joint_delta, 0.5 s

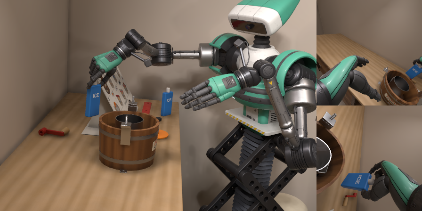R joints 89 26 -66 79 43 -74 7, 685 -113 250, 33 -38 -87, 84 54 8, 36, tips 15 12 124, 15 81 125, 6 45 62, -10 42 56, -22 42 51. L joints 27 36 17 131 55 -88 63, 489 251 303, 36 -68 -63, -90 -42 -6, 96, tips 15 12 123, 21 -106 124, 4 -106 125, -13 -107 122, -28 -104 102. Torso joints 259. Base. Camera 1179 1309 645, -45 -84 -29, -89 45 8

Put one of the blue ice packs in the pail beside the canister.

R499503566554662570287485t501519497i502480497m500499501r500500500l500500500 B500500500
